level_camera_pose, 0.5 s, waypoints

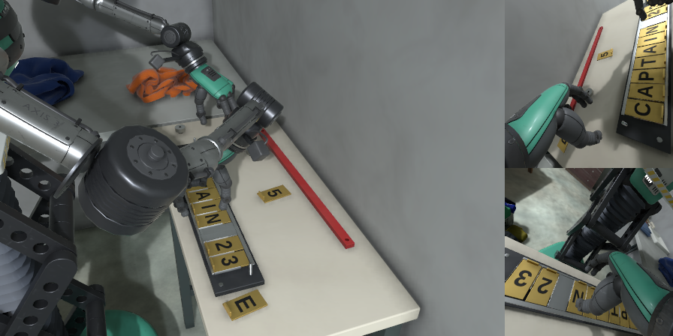R -93 551 670, -2 100 0, -99 -2 -16, 56, tips 15 12 125, 24 82 125, 6 82 125, -10 40 66, -21 39 59. L -88 546 973, 1 100 -1, -88 1 48, 56, tips 15 -11 124, 23 -82 125, 6 -82 125, -10 -41 66, -21 -39 59. Camera 608, 0 57 82, 100 0 0
R477638417498600500401498484056t500500500i500500500m500500500r500500500l500500500 L478637493501600499412501548056t500500500i500500500m500500500r500500500l500500500

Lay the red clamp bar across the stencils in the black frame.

R496638414499600501426499568057t500499500 L500640504502600501404502471056r500500499l500500499
